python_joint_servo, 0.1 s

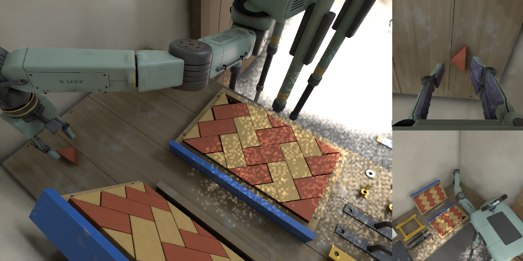R joints -26 111 93 49 72 101 -138, 876 0 931, 0 0 -100, 92 40 0, 49. Torso joints 547. Base. Camera 765 453 1454, -31 -44 -84, -81 59 -1
arm.servo_j([-0.456, 1.940, 1.621, 0.862, 1.251, 1.769, -2.407])
arm.gripper.move(0.049)
torso.move(0.547)
base.move(0.000, 0.000, 0.000)

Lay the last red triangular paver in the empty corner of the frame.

arm.servo_j([-0.475, 1.920, 1.626, 0.904, 1.256, 1.740, -2.419])
